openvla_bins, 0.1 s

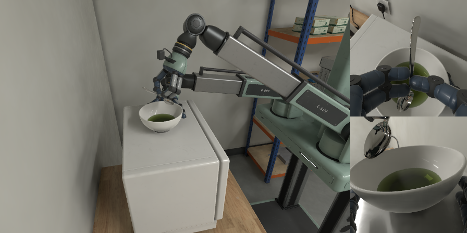R -43 -3 780, -11 66 -74, -98 3 17, 126, tips 0 -75 146, 12 74 147, -12 74 147. L -49 -64 696, -44 89 13, -61 -40 68, 0, tips 0 10 130, 12 -6 130, -12 -6 130. Camera 420, -3 -86 -51

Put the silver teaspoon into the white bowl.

128 126 131 128 128 128 255 128 128 128 128 128 128 128 128 128 127 131 130 129 132 128 0 128 128 128 128 128 128 128 128 128
